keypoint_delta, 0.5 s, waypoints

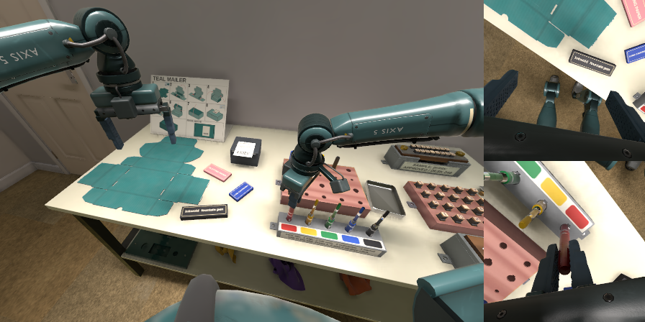R 142 389 303, 1 100 0, -68 0 -74, 14. L -226 233 357, 0 100 0, 98 0 19, 110. Base. Camera 514, 0 64 77, 100 0 0

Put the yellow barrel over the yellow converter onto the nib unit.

R500500501510500511490500491 L500500500 B500500500
